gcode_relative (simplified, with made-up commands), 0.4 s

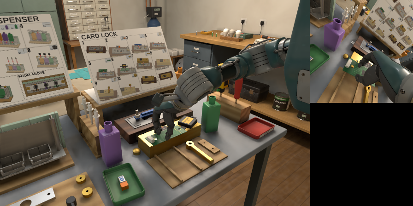R 412 162 897, 0 4 -100, 100 6 0, 30, tips 15 25 124, 23 62 123, 7 78 127, -11 43 57, -22 42 51. Camera -84 472 1288, 78 -44 -44, -50 -87 -1

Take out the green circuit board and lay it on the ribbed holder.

G91 G1 X-35.8 Y5.1 Z-48.3 A0.0 B0.0 C0.0 S15.6
